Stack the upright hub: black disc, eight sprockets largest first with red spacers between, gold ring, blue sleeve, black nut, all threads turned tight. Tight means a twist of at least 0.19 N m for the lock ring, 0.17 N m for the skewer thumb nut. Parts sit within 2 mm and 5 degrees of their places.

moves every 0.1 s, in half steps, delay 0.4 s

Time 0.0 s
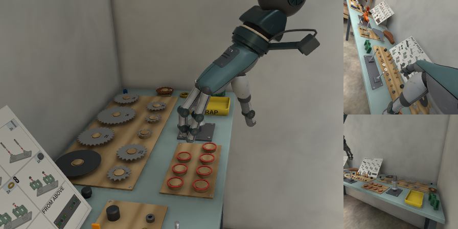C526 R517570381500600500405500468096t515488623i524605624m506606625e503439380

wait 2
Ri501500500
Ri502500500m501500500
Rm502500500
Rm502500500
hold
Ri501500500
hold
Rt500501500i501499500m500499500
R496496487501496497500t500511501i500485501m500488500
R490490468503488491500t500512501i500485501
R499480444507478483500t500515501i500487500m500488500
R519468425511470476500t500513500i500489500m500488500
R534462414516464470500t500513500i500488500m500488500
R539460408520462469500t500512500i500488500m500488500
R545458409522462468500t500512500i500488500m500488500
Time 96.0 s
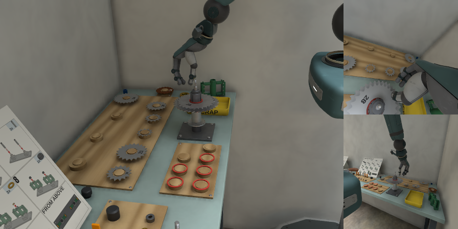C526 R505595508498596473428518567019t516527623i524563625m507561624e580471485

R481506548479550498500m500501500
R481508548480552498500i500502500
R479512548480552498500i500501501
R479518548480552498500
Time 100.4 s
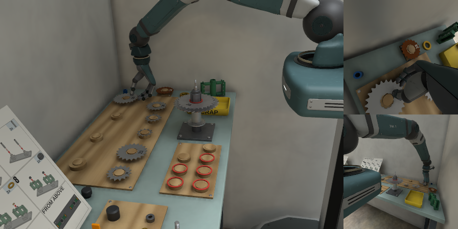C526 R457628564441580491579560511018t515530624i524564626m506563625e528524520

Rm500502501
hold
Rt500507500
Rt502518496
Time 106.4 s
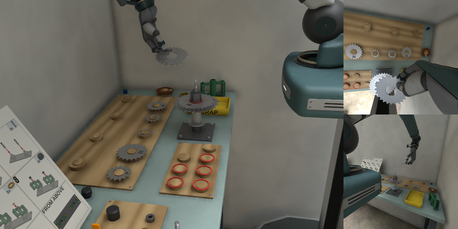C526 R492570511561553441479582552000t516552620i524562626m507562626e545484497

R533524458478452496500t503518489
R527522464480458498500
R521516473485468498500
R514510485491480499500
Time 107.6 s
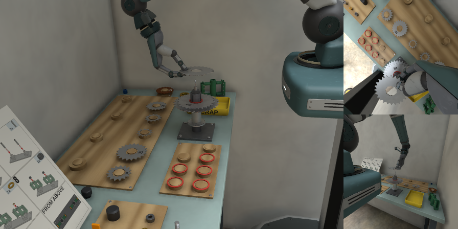C526 R505580495590539482461592503000t516553619i524562626m507563626e542484489

R500554500
R500546500
R500532500
hold
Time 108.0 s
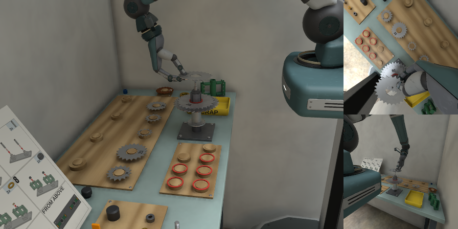C526 R505585496588545484455589502000t516553619i524562626m507563626e542483489

hold
hold
R501504502501500504500
R503508501502502506500
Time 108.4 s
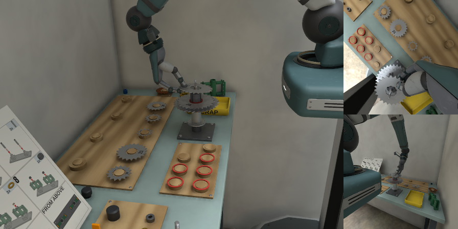C526 R505593496588546485454589502000t516553619i524562626m507563626e539487490

R504508501502502506500
R503508501502502506500
R501508502t504519488i498489497m499491497
R500506500
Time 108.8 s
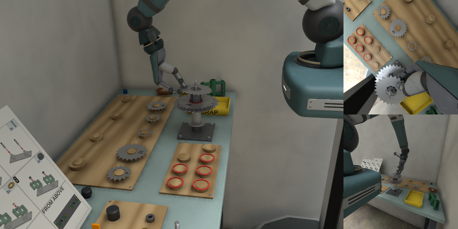C526 R505594496587547485452588503000t516553619i524562626m507563626e539487490

R499504498
R497502499
R497502499499500498500
R498502501
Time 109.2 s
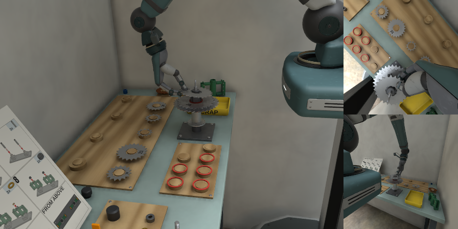C526 R505596496585550484450586504000t517553619i524563626m507563626e540486490

R498502501499500498500
R498502501499500496500
R498502501
R498502501499500496500
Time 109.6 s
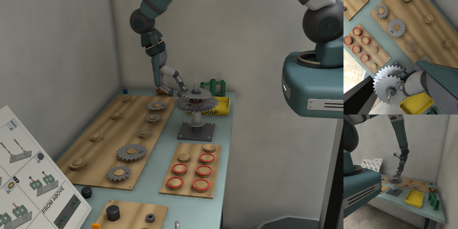C526 R505597496585549484451587504000t517554619i524563626m507563627e539486490

R499502498499500496500
hold
R500502500499500498500
R501502502499502498500
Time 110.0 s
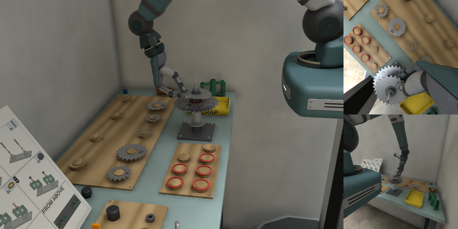C526 R505597496586548484452588504000t517554619i524563626m507563627e538488490

R501506502
R501508502
R500506500
hold
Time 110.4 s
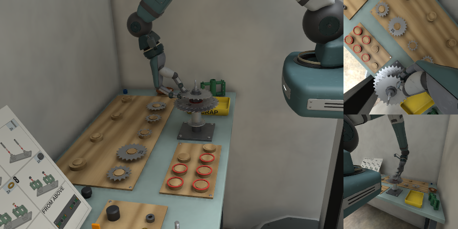C526 R505598496587546484454589503000t517554619i524563626m507563627e537489490

hold
hold
Rt502509495i499494498m499496498
Rt500499500i500499500m500499500
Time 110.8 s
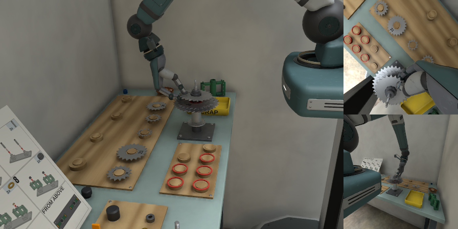C526 R505599496588545483454589504000t517554619i524563626m507563627e536490491

Rt500498500i500502500m500502500
Rt500496500i500504500m500504500
Rt499486502i500507499m500508499
Rt499479504
Ri500502499m500507499
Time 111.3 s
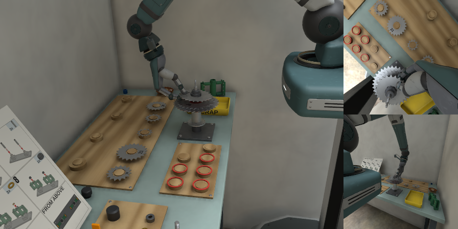C526 R505599496587546483454589504000t517553619i524564626m507563627e536490490

Rt499489503i500497500
R494502502t499495501i500496500
R484502503t500497501
R478504505i500498500
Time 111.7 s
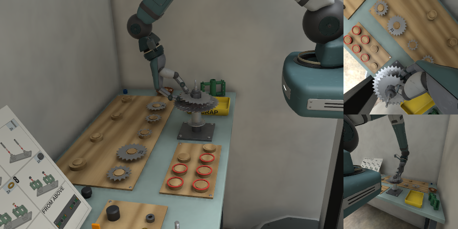C526 R505599496587546483454589504017t516537622i524570626m507567625e536490490

R476508505500498500500
R478506505
R474498504m500503501
R474486504
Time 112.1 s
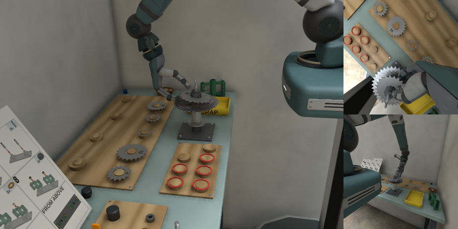C526 R503599496587546483454589504024t515529624i524567626m506569624e535491491

R478474505m500496501
R487474504m500494500
R494486502
hold
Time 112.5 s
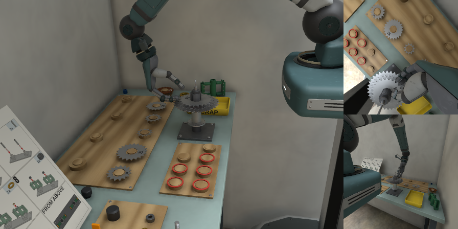C526 R498599497588546484454589503026t515528624i524566626m507572625e533494491

hold
hold
R493508485503496510500t500488500i500512500m500512500
R486518467505492524500t500485500i500515500m500515500
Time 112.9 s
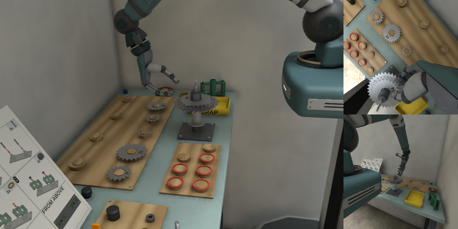C526 R495595498587546484454589503024t515528624i524566626m507567626e533494491

R480528448509488535500t500486500
R478534436509488543500
R481540431509486550500
R487542431506486553500
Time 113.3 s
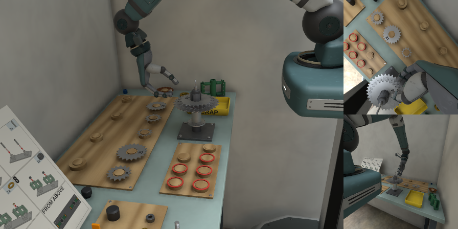C526 R494596496585550486450587503034t515523625i524572626m507572626e533493490

R498544432504488553500
R508544431502488554500
R522544428500486554500
R532544427498486553500
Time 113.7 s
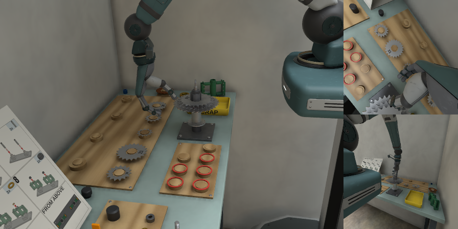C526 R488605482566575498425566502054t515512624i524581626m507581625e538486481

R537544430495488552500
R539542436493488546500
R534534448492490536500
R526524463493492525500
